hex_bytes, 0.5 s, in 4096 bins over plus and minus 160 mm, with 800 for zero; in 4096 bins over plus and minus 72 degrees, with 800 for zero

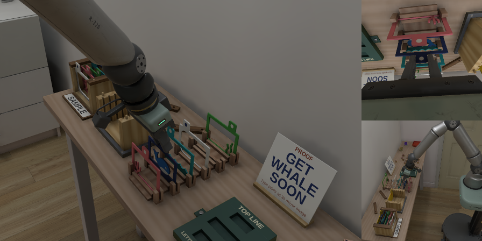R -28 506 647, 29 94 20, -58 0 81, 24. Camera 612, 1 57 82, 100 -2 0

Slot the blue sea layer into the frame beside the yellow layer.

73A7F9636800800800DC4
